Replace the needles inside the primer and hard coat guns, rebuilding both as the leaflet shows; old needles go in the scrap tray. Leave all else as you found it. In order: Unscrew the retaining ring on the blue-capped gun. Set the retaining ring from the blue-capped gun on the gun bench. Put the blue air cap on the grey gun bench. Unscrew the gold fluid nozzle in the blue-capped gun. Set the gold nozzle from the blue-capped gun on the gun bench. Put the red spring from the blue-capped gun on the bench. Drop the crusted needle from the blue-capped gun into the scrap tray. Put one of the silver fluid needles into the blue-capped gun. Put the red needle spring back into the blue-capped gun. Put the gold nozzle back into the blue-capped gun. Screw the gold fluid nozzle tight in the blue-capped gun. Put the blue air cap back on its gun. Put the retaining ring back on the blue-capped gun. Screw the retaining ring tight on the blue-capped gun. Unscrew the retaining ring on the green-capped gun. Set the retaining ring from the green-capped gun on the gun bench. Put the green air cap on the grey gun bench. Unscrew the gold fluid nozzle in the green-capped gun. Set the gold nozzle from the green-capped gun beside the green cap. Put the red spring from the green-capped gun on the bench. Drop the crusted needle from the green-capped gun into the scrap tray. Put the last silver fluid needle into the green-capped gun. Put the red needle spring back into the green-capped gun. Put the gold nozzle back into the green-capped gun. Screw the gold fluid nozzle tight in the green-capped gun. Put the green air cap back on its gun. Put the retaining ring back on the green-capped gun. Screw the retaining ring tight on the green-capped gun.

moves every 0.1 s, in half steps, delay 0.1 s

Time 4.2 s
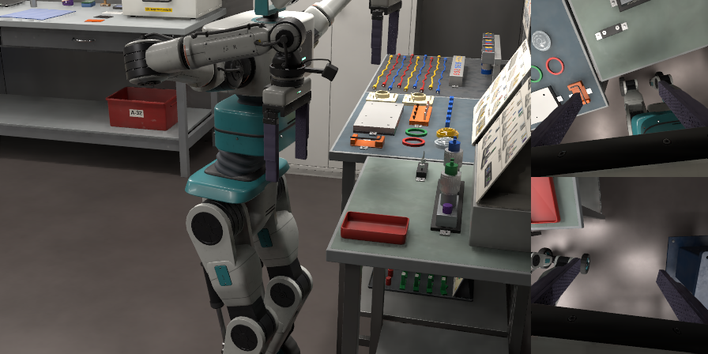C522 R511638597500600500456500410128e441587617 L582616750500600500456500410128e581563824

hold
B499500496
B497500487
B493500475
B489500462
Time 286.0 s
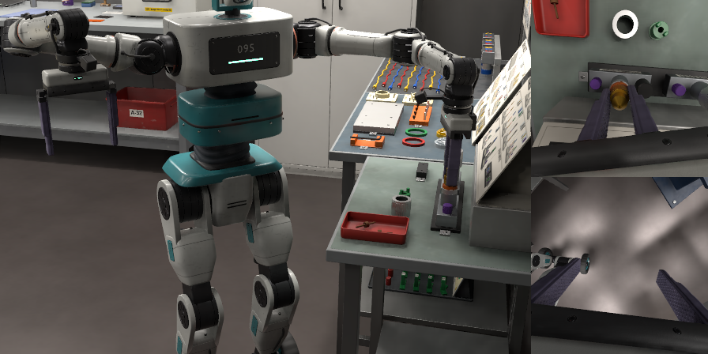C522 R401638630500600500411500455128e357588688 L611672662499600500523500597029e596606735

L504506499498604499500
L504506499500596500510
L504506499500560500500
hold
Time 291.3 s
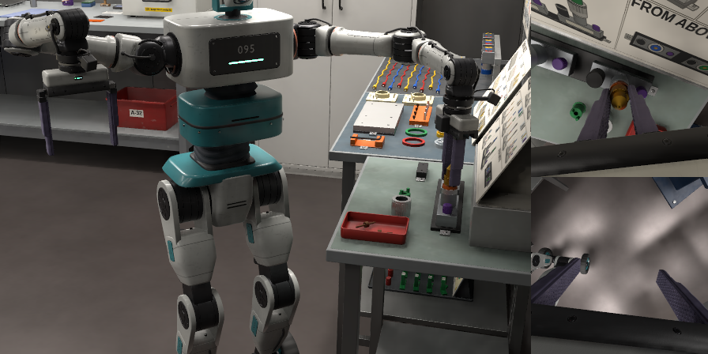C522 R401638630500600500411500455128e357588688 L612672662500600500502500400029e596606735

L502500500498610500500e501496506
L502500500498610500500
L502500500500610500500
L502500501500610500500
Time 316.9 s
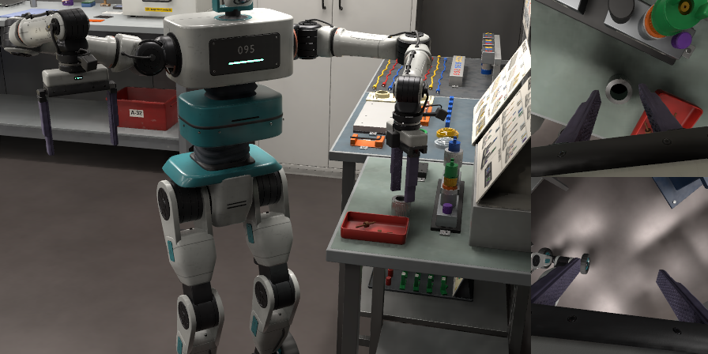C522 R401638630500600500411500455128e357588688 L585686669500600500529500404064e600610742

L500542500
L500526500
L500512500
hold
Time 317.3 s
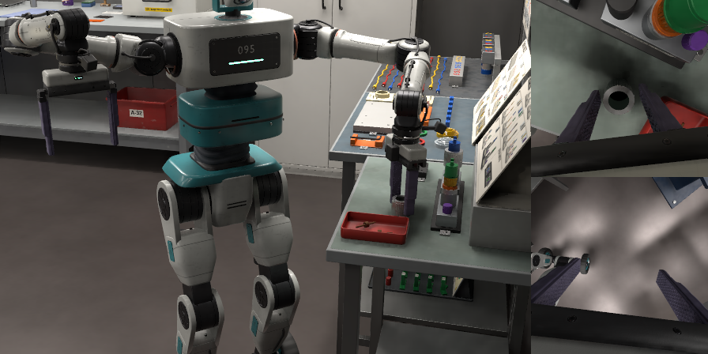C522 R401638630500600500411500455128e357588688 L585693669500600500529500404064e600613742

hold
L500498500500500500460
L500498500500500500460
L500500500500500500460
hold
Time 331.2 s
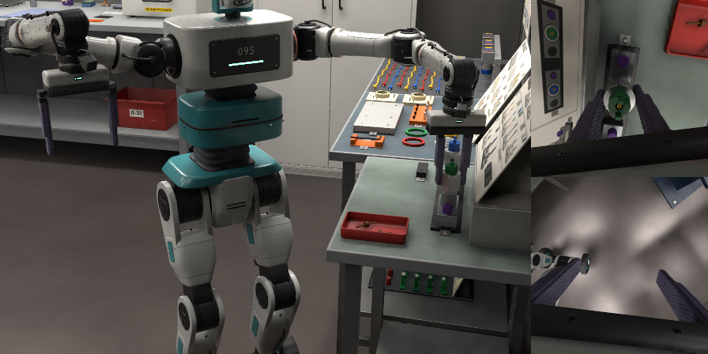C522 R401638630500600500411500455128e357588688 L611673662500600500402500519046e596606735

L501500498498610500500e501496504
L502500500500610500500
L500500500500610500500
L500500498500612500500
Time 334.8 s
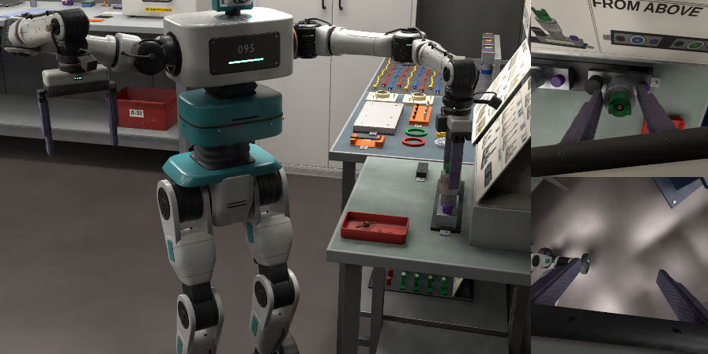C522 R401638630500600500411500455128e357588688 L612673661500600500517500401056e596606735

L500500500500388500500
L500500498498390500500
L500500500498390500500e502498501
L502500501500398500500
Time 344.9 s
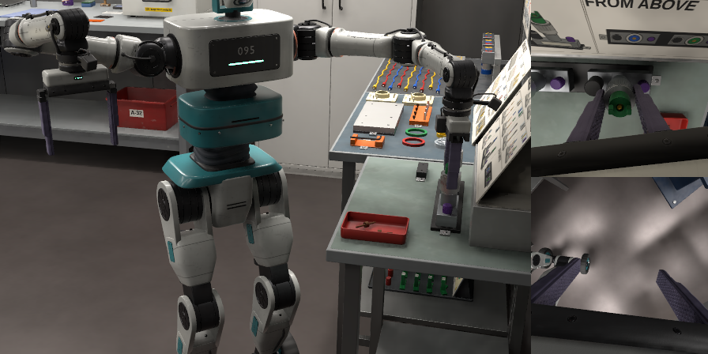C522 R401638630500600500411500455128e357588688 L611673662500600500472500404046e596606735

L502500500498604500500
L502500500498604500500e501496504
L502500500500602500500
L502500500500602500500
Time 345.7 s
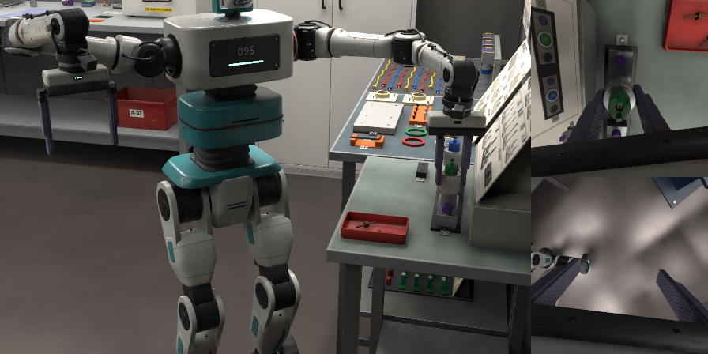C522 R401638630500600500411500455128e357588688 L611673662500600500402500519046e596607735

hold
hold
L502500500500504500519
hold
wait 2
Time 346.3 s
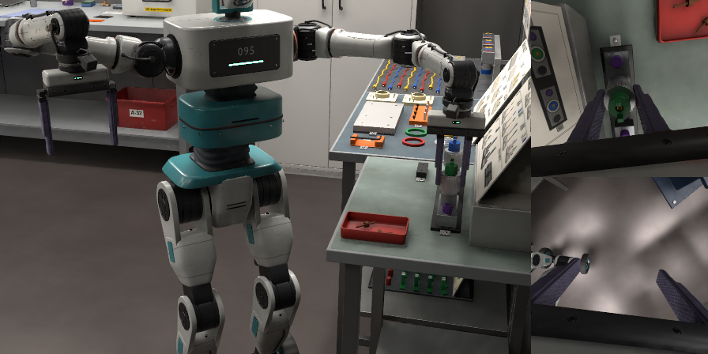C522 R401638630500600500411500455128e357588688 L611673661500600500403500523045e596607735

hold
L498500500
L498500500500502500500
hold
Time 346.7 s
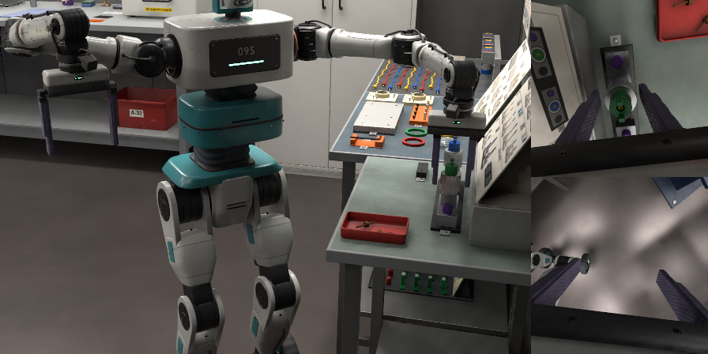C522 R401638630500600500411500455128e357588688 L612673661500600500403500524064e596607735

hold
L500476502e500482502
L500448502
L500424500
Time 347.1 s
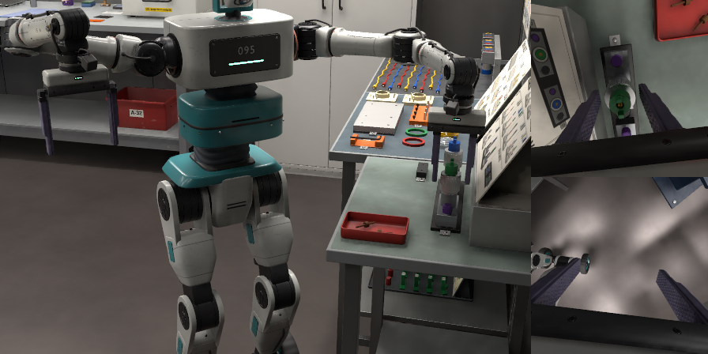C522 R401638630500600500411500455128e357588688 L612668662500600500403500525064e596603735

L494418501
L477422506
L455436511
L438448518e508472523
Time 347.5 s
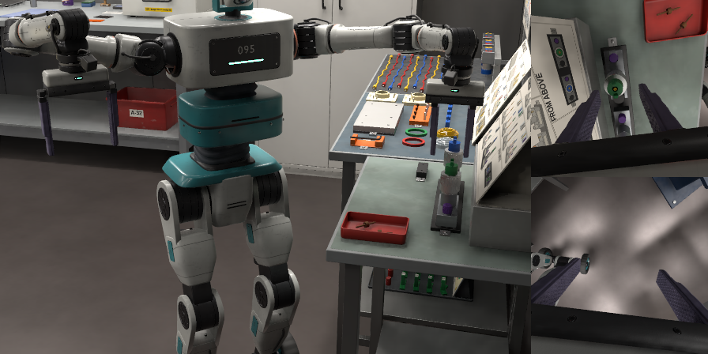C522 R401638630500600500411500455128e357588688 L607651663500600500403500525064e596597736

L427454521
L423458524
L421462522
L421466522
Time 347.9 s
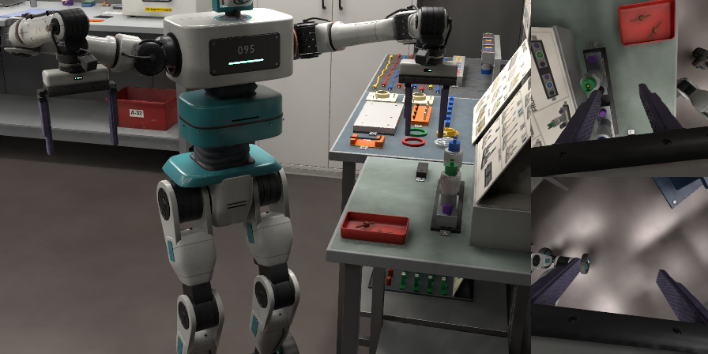C522 R401638630500600500411500455128e357588688 L590642668501600499403501525064e597592741

L421470522
L435482519
L453494512
L477500506
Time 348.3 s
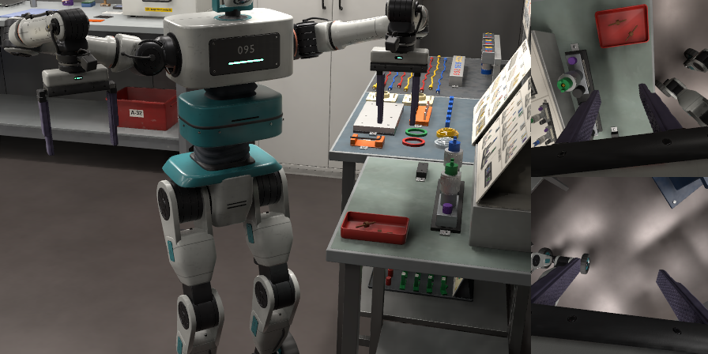C522 R401638630500600500411500455128e357588688 L576638671501600500403501525064e597590741

hold
hold
hold
hold
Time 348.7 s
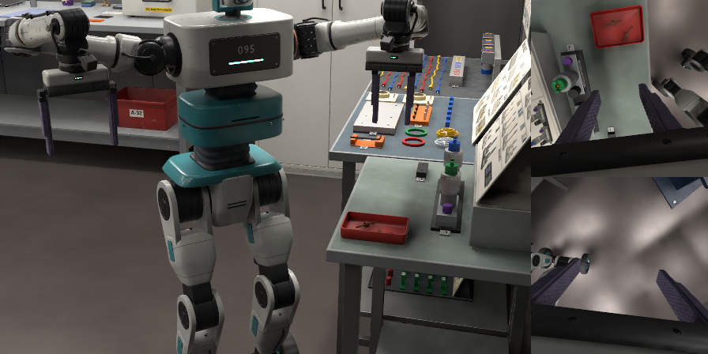C522 R401638630500600500411500455128e357588688 L576638672500600500403500525064e597590741

hold
hold
hold
hold
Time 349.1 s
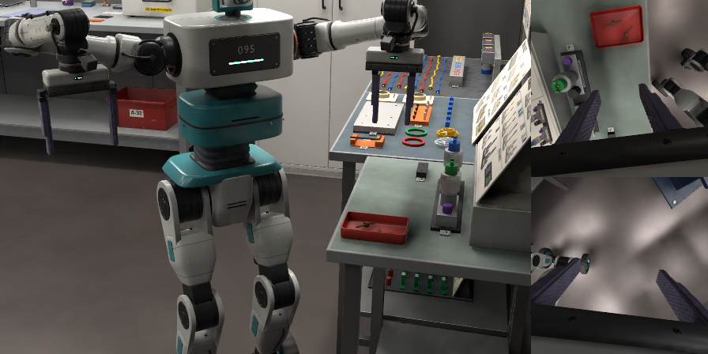C522 R401638630500600500411500455128e357588688 L576638672500600500403500525064e597590741

hold
hold
hold
hold
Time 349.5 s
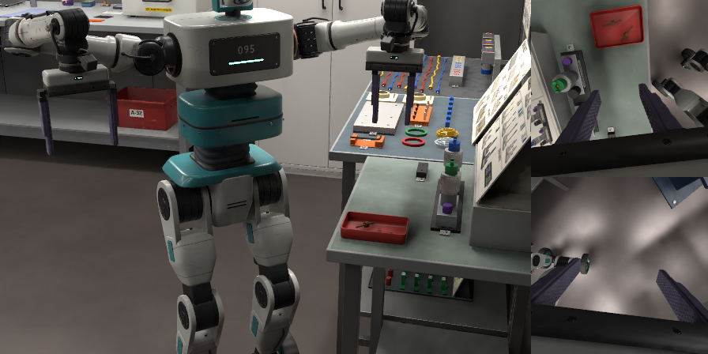C522 R401638630500600500411500455128e357588688 L576638672500600500403500525064e597590741

done
